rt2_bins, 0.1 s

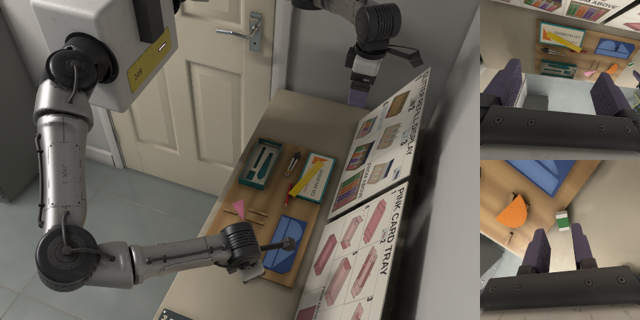R 476 -308 76, 1 27 -96, 70 -69 -19, 31. L 608 84 351, 0 0 -100, 0 -100 0, 94. Base. Camera 661 -805 1048, -25 61 -75, 93 37 -1

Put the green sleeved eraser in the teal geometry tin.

0 128 128 128 128 128 128 171 128 128 128 128 128 128 0 127 128 128
